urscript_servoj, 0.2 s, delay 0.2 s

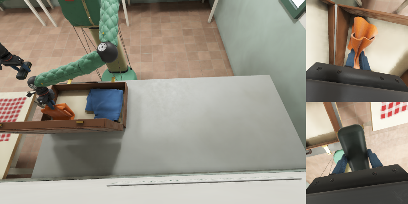R joints 49 81 -62 129 77 -84 47, 542 -439 1072, 0 0 -100, 0 -100 0, 60. L joints 78 5 -102 84 56 -74 -2, 795 -220 965, 37 0 -93, -93 -1 -37, 15. Torso joints 857. Base. Camera 1229 510 1894, -44 -1 -90, 2 100 -2
servoj([0.8621, 1.4185, -1.0830, 2.2587, 1.3468, -1.4668, 0.8233]) # right
rq_move(117) # right
servoj([1.3683, 0.0952, -1.7757, 1.4728, 0.9859, -1.2926, -0.0350]) # left
rq_move(221) # left
set_torso([0.857])
set_base([0.000, 0.000, 0.0000])

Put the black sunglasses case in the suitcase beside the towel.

rq_move(140) # right
servoj([1.3464, 0.0975, -1.8032, 1.5185, 0.9091, -1.2967, 0.0347]) # left
rq_move(235) # left
